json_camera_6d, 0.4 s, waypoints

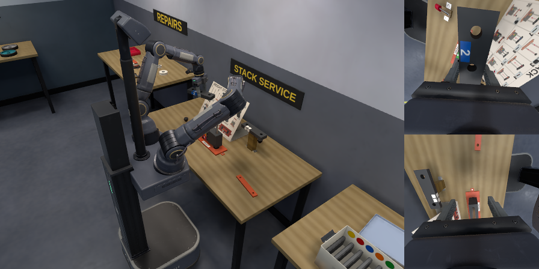R 176 -99 1606, 0 82 57, -84 31 -45, 76. L 0 -274 1849, 14 86 48, 59 -47 66, 54. Base. Camera 1897, 0 -81 -58
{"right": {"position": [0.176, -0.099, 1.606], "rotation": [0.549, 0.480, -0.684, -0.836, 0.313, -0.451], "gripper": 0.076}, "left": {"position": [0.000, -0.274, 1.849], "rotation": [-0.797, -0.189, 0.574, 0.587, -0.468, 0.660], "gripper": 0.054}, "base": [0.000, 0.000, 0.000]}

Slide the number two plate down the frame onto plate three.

{"right": {"position": [0.177, -0.098, 1.605], "rotation": [0.549, 0.480, -0.684, -0.836, 0.313, -0.451], "gripper": 0.076}, "left": {"position": [0.064, -0.196, 1.746], "rotation": [-0.546, -0.332, 0.769, 0.833, -0.317, 0.454], "gripper": 0.045}, "base": [0.000, 0.000, 0.000]}
